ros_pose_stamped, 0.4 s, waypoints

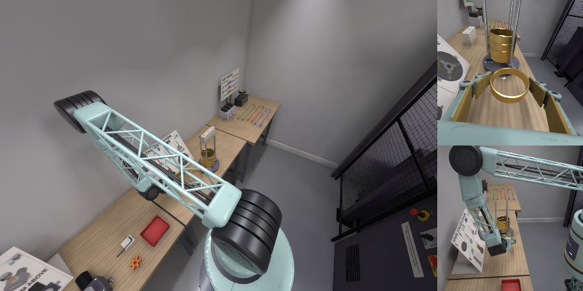R 506 -275 82, -17 -85 -50, -98 20 0, 109. Camera 25 141 987, 39 -60 -70, -84 -54 0
pose: {position: {x: 0.5055, y: -0.2748, z: 0.0817}, orientation: {x: 0.548, y: -0.671, z: 0.316, w: 0.388}}
gripper: {position: 0.1085}

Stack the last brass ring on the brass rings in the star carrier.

pose: {position: {x: 0.4890, y: -0.2749, z: 0.1693}, orientation: {x: 0.365, y: -0.785, z: 0.209, w: 0.455}}
gripper: {position: 0.0973}
